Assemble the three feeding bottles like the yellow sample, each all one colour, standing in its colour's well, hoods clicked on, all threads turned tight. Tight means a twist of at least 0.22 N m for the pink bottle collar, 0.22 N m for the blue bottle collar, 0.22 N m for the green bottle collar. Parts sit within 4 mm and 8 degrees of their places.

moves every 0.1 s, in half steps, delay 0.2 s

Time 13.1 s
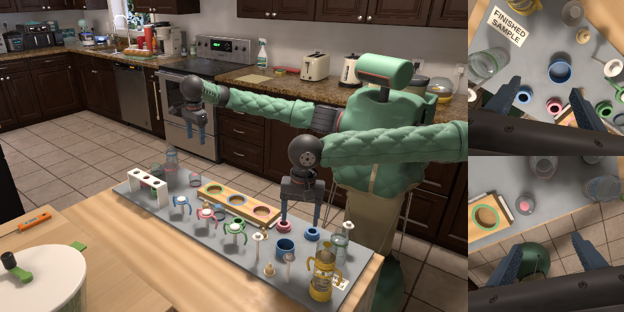C526 R455637556501600500435500576074e480623673 L541649437500600500403500524074e668582436

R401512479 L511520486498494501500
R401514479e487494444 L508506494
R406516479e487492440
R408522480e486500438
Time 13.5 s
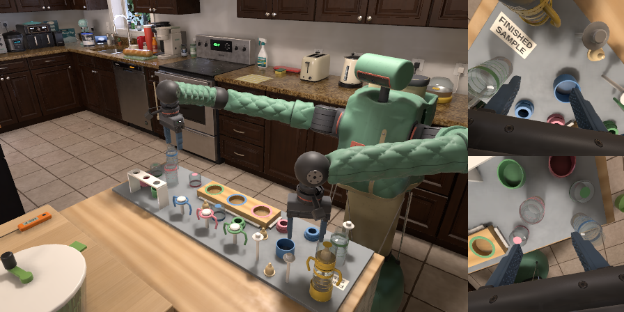C526 R433640552501600500435500576074e478623665 L544657432500600500401500517074e671585434

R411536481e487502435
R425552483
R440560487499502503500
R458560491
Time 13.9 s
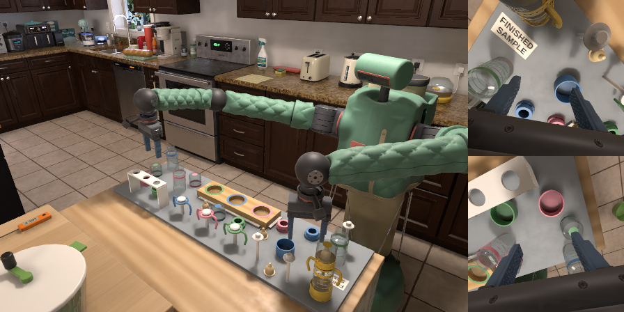C526 R414647547501600501435500576074e475622655 L544657432500600499401500517074e671585434

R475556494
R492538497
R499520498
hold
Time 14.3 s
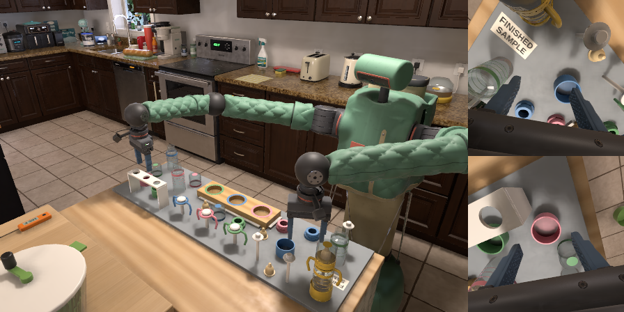C526 R405660545501600500436500577074e474626650 L544657432500600499401500517074e672586434

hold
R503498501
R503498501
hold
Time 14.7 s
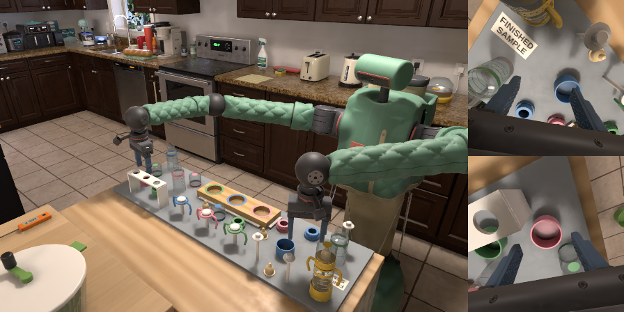C526 R405662545500600500436500577074e474627650 L545657432500600499401500517074e672586434

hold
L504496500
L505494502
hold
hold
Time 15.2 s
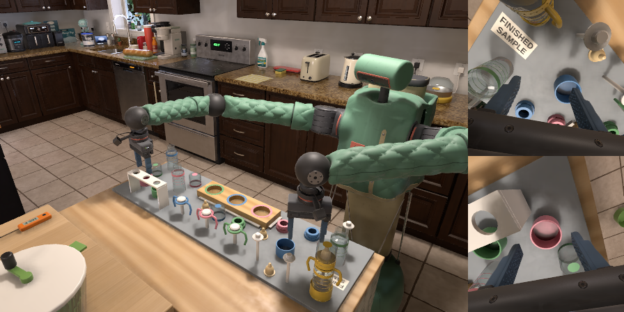C526 R405662545500600500436500577074e474627651 L545657432500600499401500517074e672586434

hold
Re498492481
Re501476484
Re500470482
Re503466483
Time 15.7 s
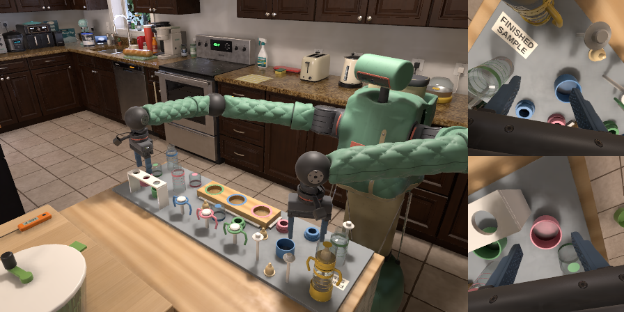C526 R405662545500600500436500577074e474627651 L545657432500600499401500517074e672585434

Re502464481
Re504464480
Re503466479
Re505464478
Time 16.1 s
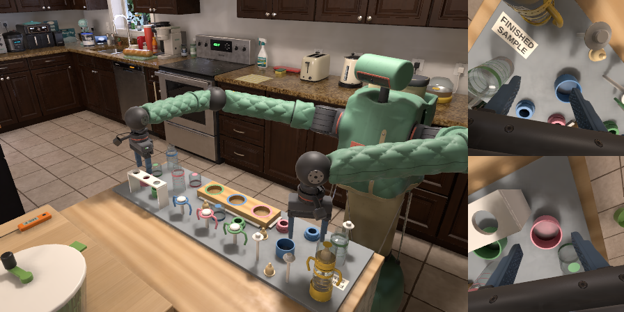C526 R405662545500600500436500577074e475619651 L545657432500600500401500517074e672585434

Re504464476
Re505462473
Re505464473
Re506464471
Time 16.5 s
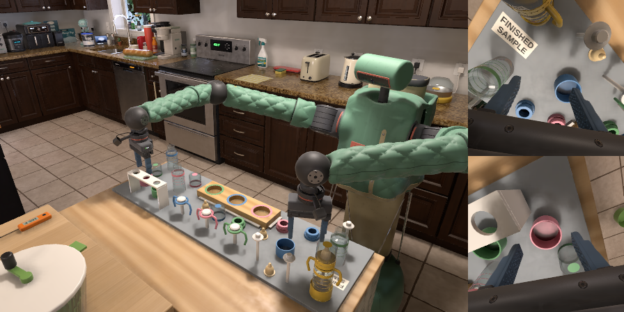C526 R405662545500600500436500577074e477611651 L545657432500600499401500517074e672585434

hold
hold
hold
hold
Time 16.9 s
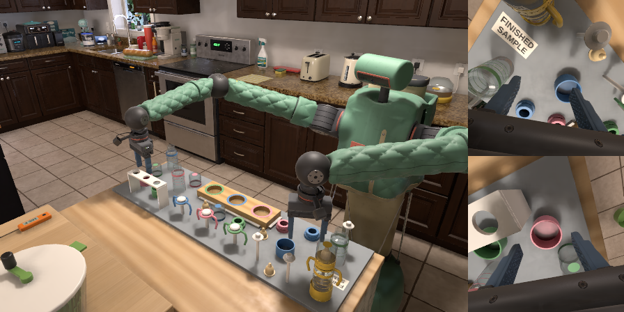C526 R405662545500600500436500577074e479603650 L545657432500600500401500517074e672585434

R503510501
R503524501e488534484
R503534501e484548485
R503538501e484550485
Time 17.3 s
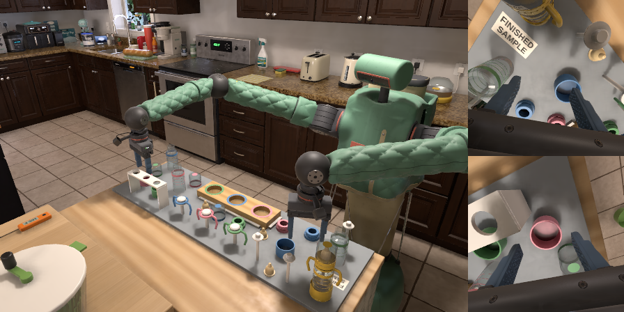C526 R405663545500600500436500577074e479604650 L545656433500600499402500517074e672585434

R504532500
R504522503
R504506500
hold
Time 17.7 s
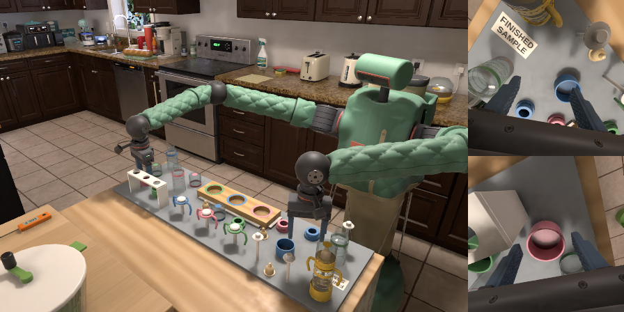C526 R405672545500600500436500577074e477612651 L545657432500600499401500517074e672585434

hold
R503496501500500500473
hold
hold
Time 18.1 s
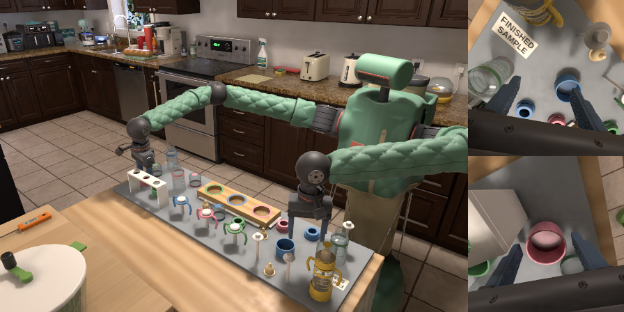C526 R405673545500600500436500577074e477613651 L545656432500600499401500517074e672585434

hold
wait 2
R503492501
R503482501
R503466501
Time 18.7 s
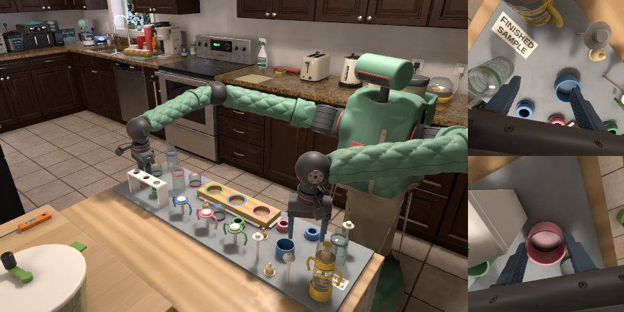C526 R405673545500600500436500577055e477613651 L545657432500600499401500517074e672585434

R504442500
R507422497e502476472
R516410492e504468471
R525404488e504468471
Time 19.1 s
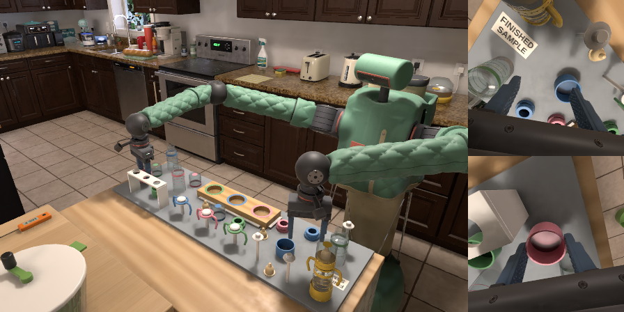C526 R405667545500600500436500577055e477611651 L545657432500600499401500517074e672585434

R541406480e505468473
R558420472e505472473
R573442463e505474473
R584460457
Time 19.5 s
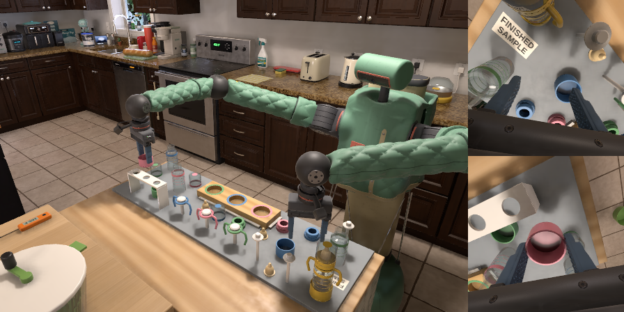C526 R410648543500600500436500577055e479604650 L545656432500600500401500517074e672585434

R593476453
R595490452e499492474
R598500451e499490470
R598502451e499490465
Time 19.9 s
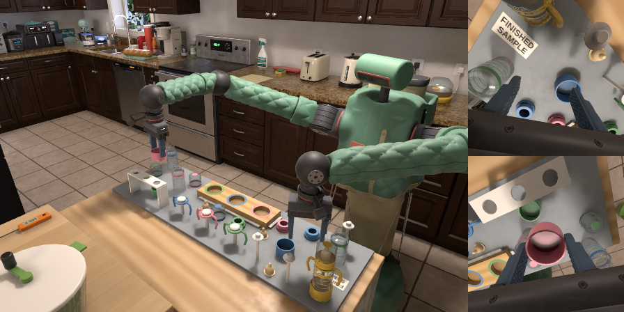C526 R426639534500600500436500577055e480599649 L545657432500600500401500517074e672585434

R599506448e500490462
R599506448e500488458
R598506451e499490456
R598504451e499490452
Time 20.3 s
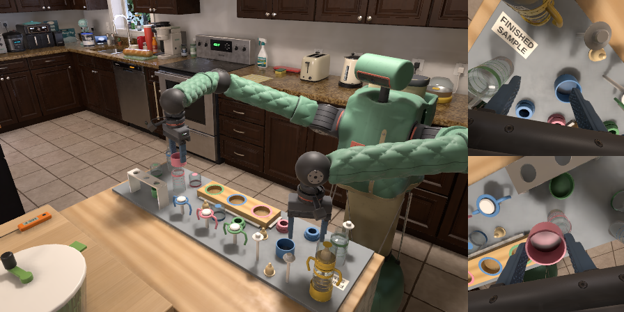C526 R447640523500600500436500577055e481596645 L545657432500600500401500517074e672585434

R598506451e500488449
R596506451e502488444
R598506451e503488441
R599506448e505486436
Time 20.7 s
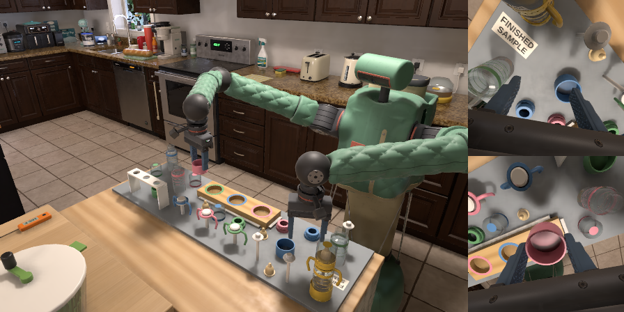C526 R467642513500600500436500577055e481593639 L545656432500600499401500517074e671585434

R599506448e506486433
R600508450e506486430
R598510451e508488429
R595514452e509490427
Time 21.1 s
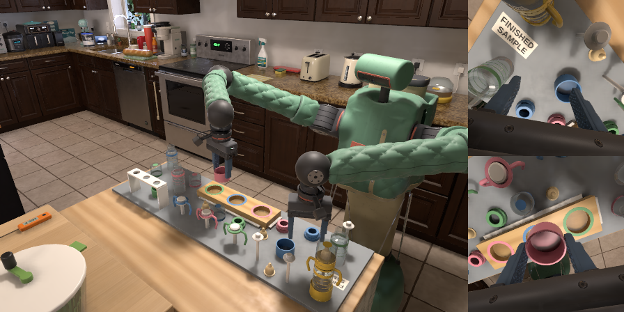C526 R488644502500600500436500577055e483589628 L545657432500600499401500517074e671585434

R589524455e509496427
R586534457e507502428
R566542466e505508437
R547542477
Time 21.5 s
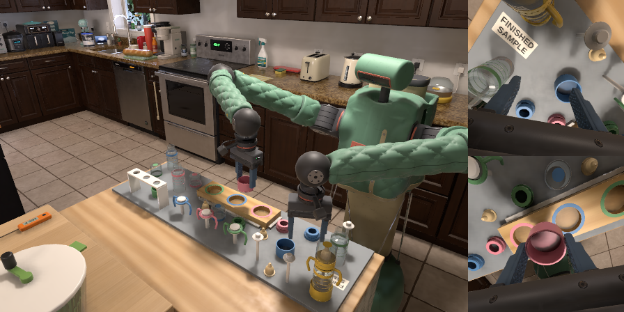C526 R507648491500600500436499577055e485585616 L545656432500600499401500517074e671585434

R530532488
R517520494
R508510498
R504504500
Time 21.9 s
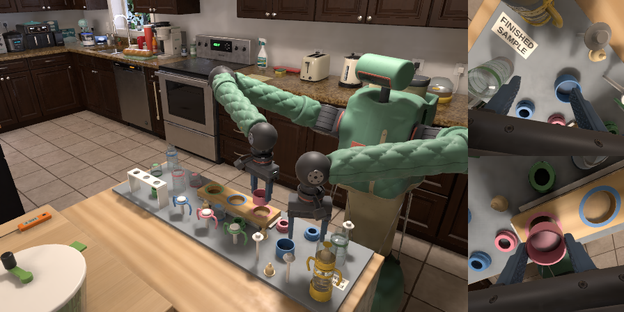C526 R518658486500600500436500577055e486586607 L545657432500600500401500517074e671585434

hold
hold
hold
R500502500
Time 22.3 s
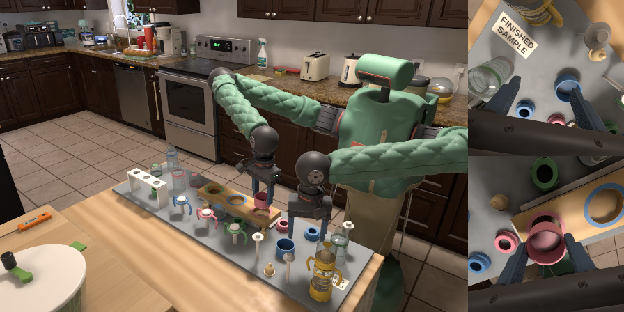C526 R519659485500600500436500577055e486587607 L545657432500600499401500517074e671585434

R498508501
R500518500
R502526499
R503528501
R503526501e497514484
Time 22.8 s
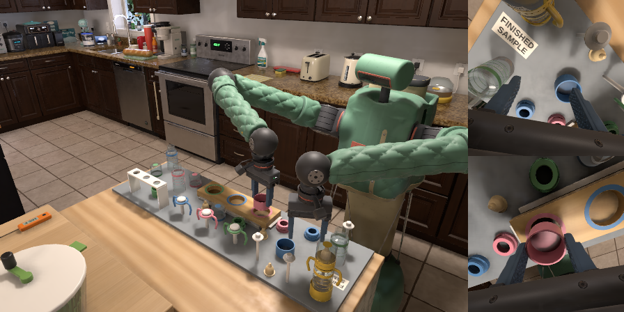C526 R518662485500600500436500577055e485588606 L545657432500600499401500517074e671585434

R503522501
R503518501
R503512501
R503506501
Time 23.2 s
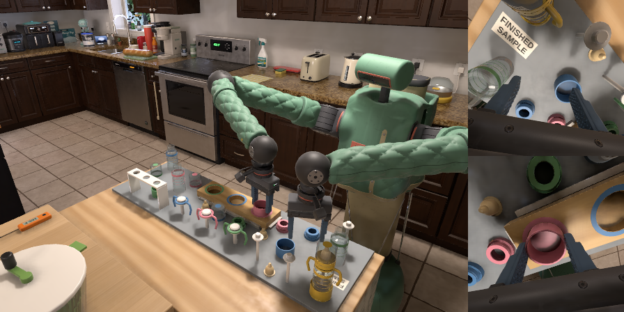C526 R518668485500600500436500577055e485590605 L545657432500600499401500517074e671585434

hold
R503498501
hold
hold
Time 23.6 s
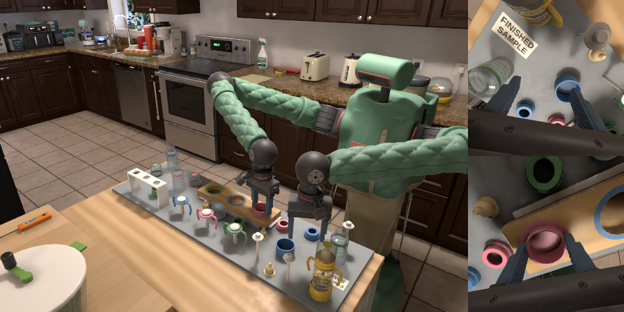C526 R518670485500600500436500577055e484591605 L545657432500600499401500517074e671585434

R503498501500500500514
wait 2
R502496499
R500488500
R501474502
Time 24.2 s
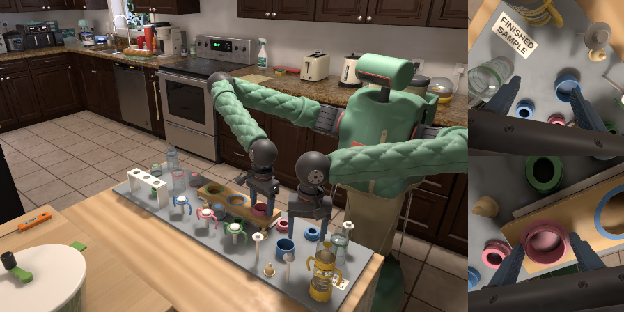C526 R518671485500600500436500577069e484591605 L545657432500600499401500517074e671585434

R495454507 L500500504501498502500
R482434513e503486512 L492504511503494501500
R465424524e503484525 L478510519502490499500
R448428534e498492537 L466516530500486500500
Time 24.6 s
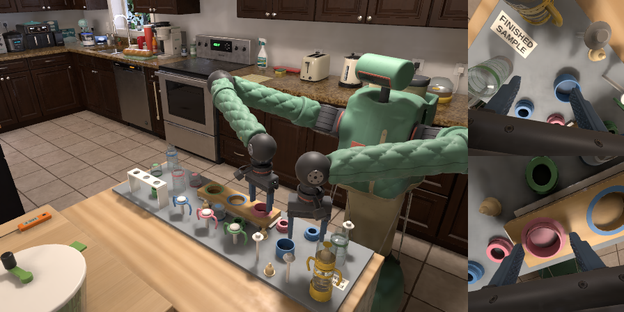C526 R517664486500600500436500577069e484590607 L544657433499600500401499516074e671585434

R430440543500500500497e493502546 L458520533500484500500
R420452550e490510549 L460520532500484500500
R415464554e490516549 L470516525498486501500
R413472555e489520547 L484508517499492503500
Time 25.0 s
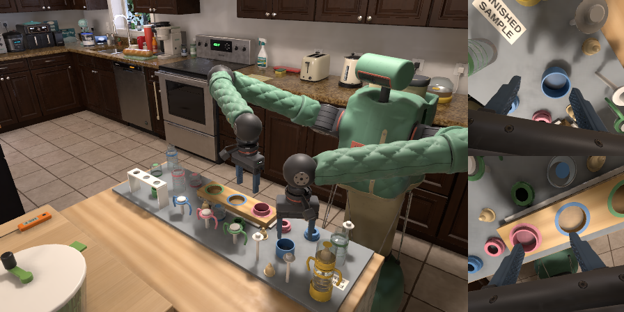C526 R504650494500600500436500577069e484587617 L536661439500600501400500506074e664586436

R415478554e490522543 L495500507501496502500
R411480554e491522542 L501498502
R409482555e491524537
R411484554e493522532
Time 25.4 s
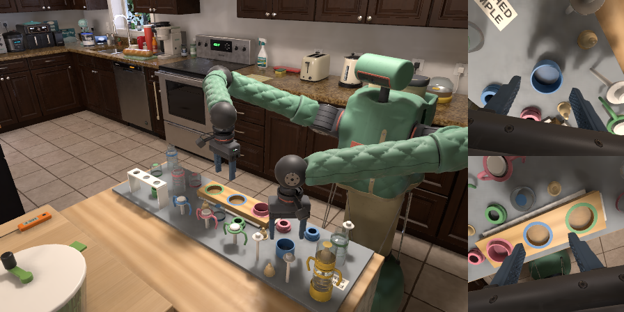C526 R485645505500600500436500577066e482590631 L533663442500600501400500500074e659586437

R411484556e494520529
R410482557e495520527
R413482555e495518522
R411486556e495518518
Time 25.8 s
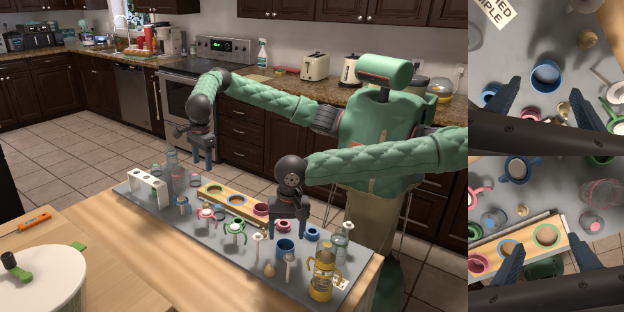C526 R465643517501600500436500577066e481594642 L533663442500600501400500500074e659586437

R420494550e494518512
R437504539e495518503
R456508528e494516496
R475506517e496510491
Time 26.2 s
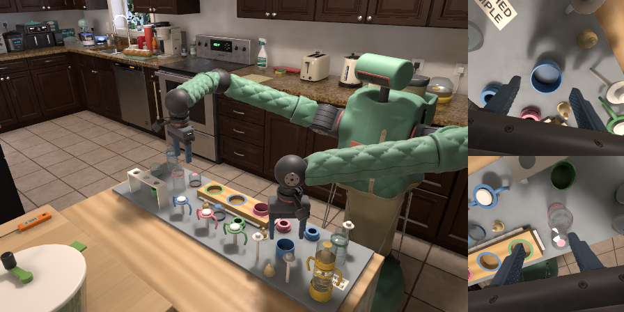C526 R446641528501600500436501577066e481598649 L533663442500600501400500500074e659586437

R490502507
hold
hold
hold
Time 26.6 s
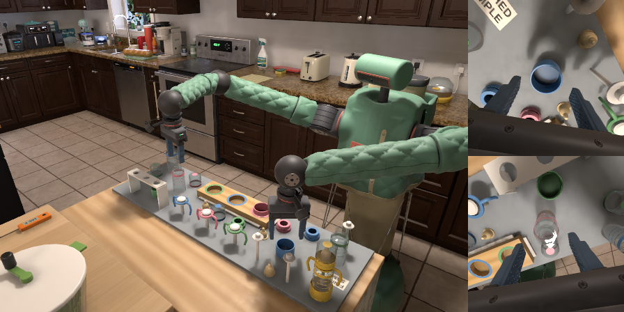C526 R441643531500600500436500577066e480600651 L533663442500600501400500500074e659586437

L503510501
L500524500
L502534499
R503496501 L503532501e477522498
L503528501
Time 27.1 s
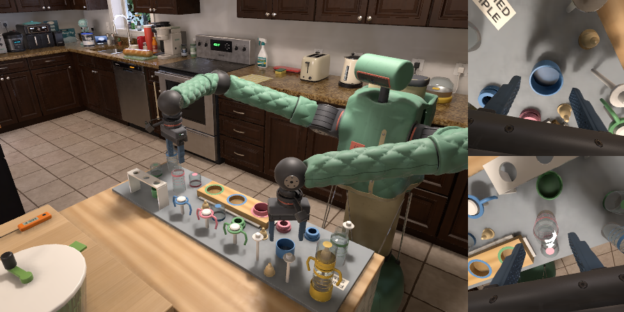C526 R441643531500600500436500577066e480600651 L532666442500600501400500500074e658588436

L503518501
L504510500
hold
hold
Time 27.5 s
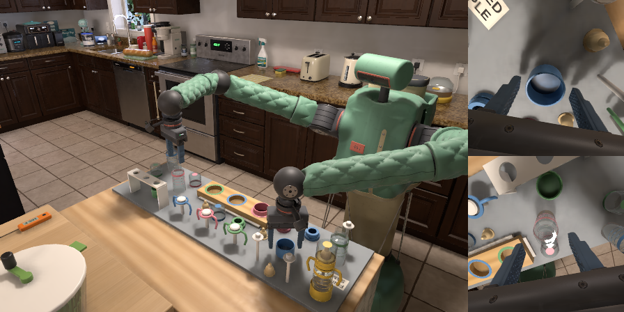C526 R441643531500600500436500577066e480600652 L532672442500600501400500500074e657590436

L503496501500500500473
hold
hold
hold
hold
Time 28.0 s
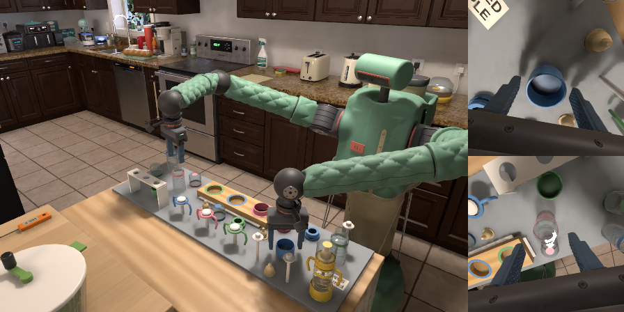C526 R441643531500600500436500577066e480600651 L532673442500600501400500500073e657590436

hold
L502496499
L501484502
L499470507
L493454521
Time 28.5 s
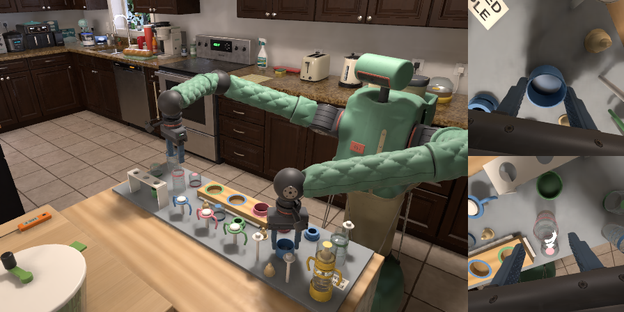C526 R441643531500600500436500577066e480600651 L532673442500600501400500500055e657590436

L482444537
L471446556e454480529
L463456571e441482535
L456468583e433490537
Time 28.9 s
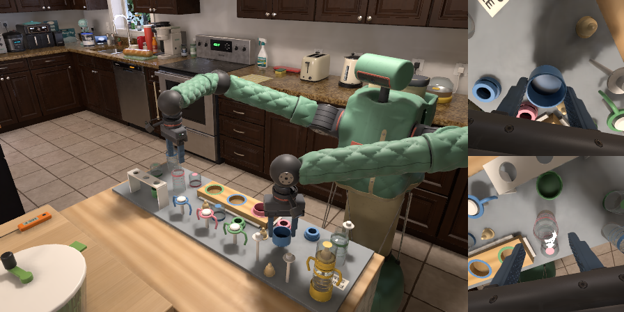C526 R441643531500600500436500577066e480600652 L529663447500600501400500500055e656587438

L453478587e429498536
L452486590e425502538
L450492595e422506542
L450496595e421508544
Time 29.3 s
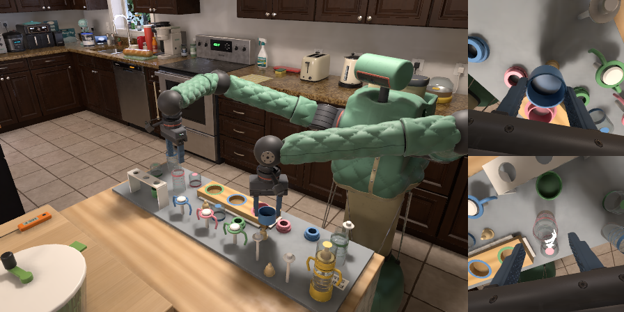C526 R441643531500600500436500577066e480600651 L519658465500600500400500500055e646581445

L449498593e421510547
L451498592e421512549
L452500590e424516550
L459502577e432518544
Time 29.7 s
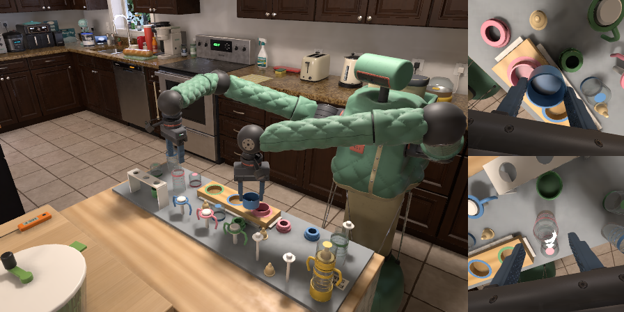C526 R441643531500600500436500577066e480599651 L508657485500600500400500500055e632580454

L467504565e440520538
L479504544e456518528
L489502528
L497498512
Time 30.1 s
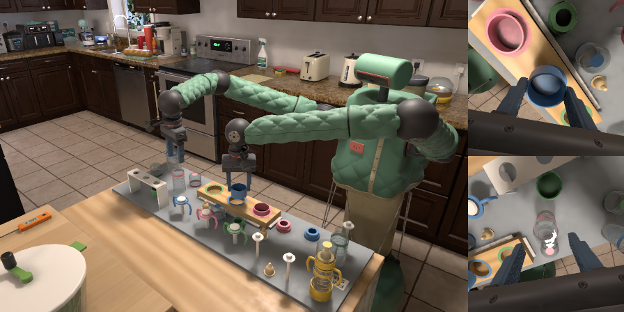C526 R441643531500600500436500577066e480599651 L499659500500600501400500500055e620580463

L501498506
hold
hold
hold
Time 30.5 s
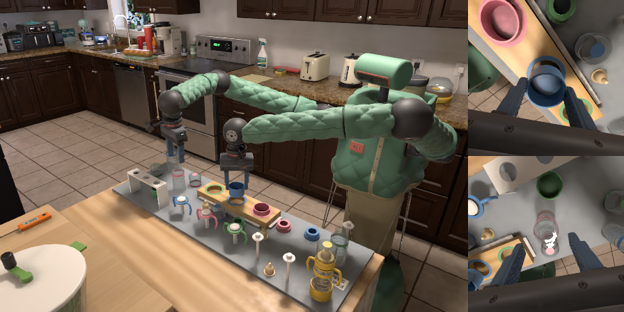C526 R441643531500600500436500577066e480599651 L497659503500600501400500500055e618580465

R504512500 L503500501
R504528500 L502508499
R503542501 L502520499
R503550501 L503528501
R503552501 L503528501
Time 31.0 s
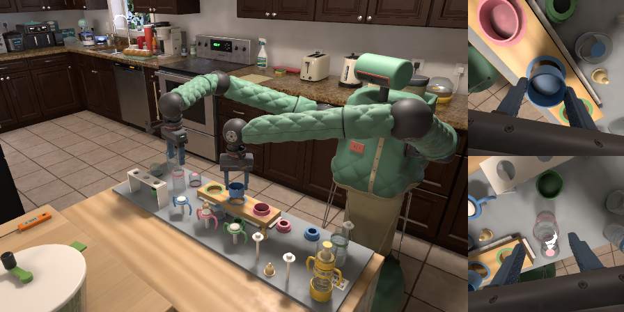C526 R441646531500600500436500577066e480601651 L497660503500600501400500500055e617581465

R504546500e493518490 L503524501
R504536500e494512487 L504522500
R503522501e496508487 L504520500
R503512501 L503514501
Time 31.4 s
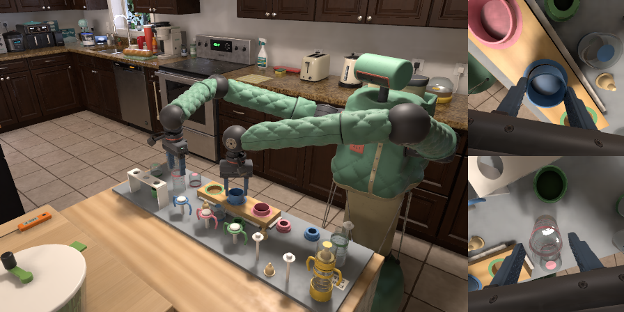C526 R441658531500600500436500577066e479605652 L497666503500600501400500500055e616584465

L503506501
hold
hold
hold
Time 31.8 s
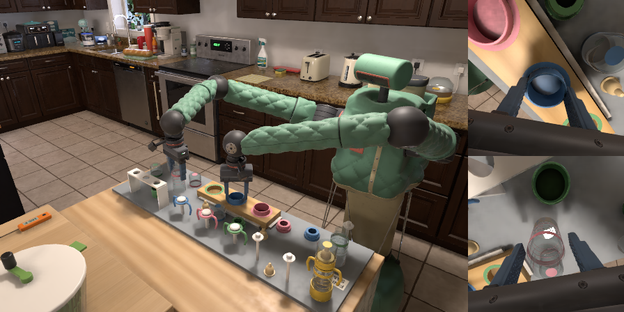C526 R441662531500600500436500577066e479605652 L497670503500600501400500500055e616586464

R503496501500500500475 L502498499500500500513
hold
hold
hold
hold
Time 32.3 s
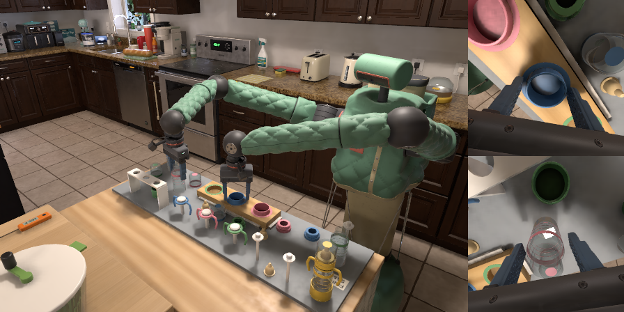C526 R441661531500600500436500577060e479605652 L497670503500600501400500500068e616586464

hold
R504494500 L503494501
R505484497 L504482500
R511472495 L507466497
R525460488 L518448487
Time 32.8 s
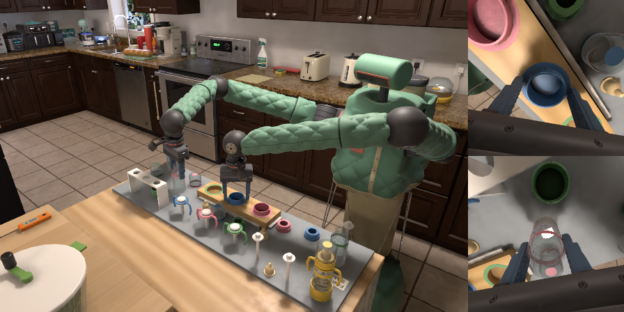C526 R441661531500600500436500577048e479605652 L497670503500600501400500500068e616586464

R542452477 L530434475e522480494
R561452466 L546432458
R573460458e502476457 L558440445500500500497
R579472453e502474454 L565456437
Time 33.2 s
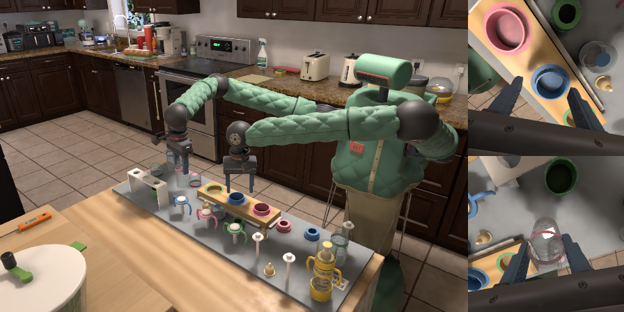C526 R447653527500600500436500577048e479603651 L501659499500600501400500500068e621581463

R587478449e501478451 L571466430
R587484449e500484449 L573476430
R588490449e502482444 L575482426
R589492450e502486444 L576486428
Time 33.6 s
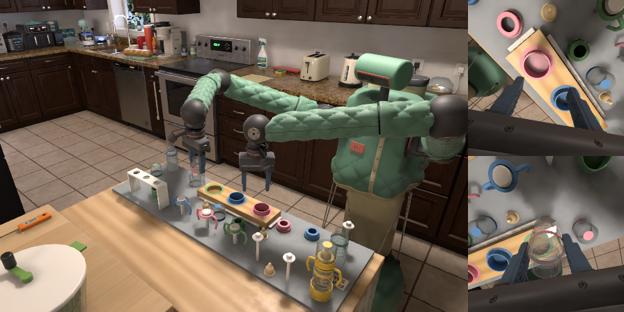C526 R464648517500600500436500577048e480597644 L515650485499600501400499500065e636575455

R591490450e504484438 L577484425
R589490450e505482436 L576484428
R590490448e507480432 L578486427
R590492448e508482429 L576486428
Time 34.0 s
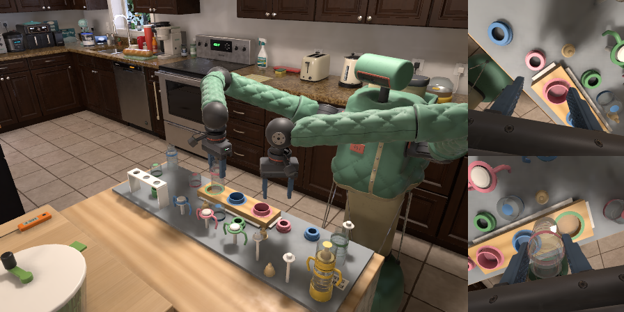C526 R483647506500600500436500577048e481592634 L531648469499600501400499500065e653574446

R588492449e512482428 L575488426
R588492449e514484427 L577486425
R586494452e515486429 L576486428
R574498460e512490437 L574486429
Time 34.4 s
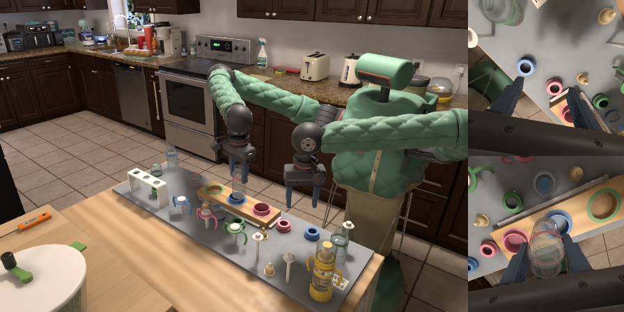C526 R501646495500600500436500577048e484586622 L547646453499600501400499500065e671575439

R560500467e510494442 L572488432
R542500477e507500454 L563492441
R527498487e504504467 L549496454
R513498494e502506477 L533498471
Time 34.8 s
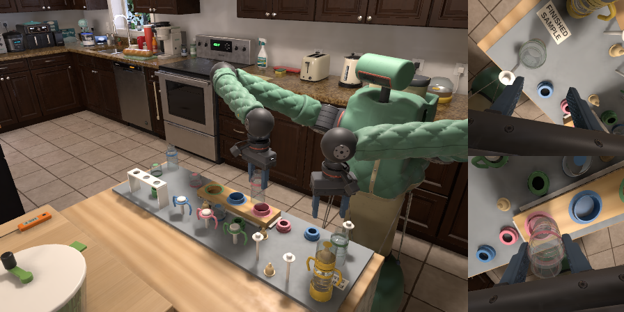C526 R516646487500600500436500577048e487583611 L562643438499600501400499500065e688577435

R505498497e500506482 L519498484
L508498494
hold
hold
